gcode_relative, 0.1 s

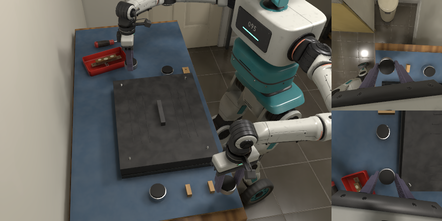R 556 -260 110, 0 0 -100, 41 91 0, 57. L 495 429 106, 1 0 -100, 100 -8 1, 57. Base. Camera 901 808 1020, -30 -61 -74, -90 43 1

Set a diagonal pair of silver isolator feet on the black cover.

T1 G91 G1 X19.6 Y9.0 Z0.1 A0.3 B0.0 C3.3 S48.3
T2 G91 G1 X0.5 Y-18.3 Z1.6 A-0.1 B-0.1 C2.4 S47.8
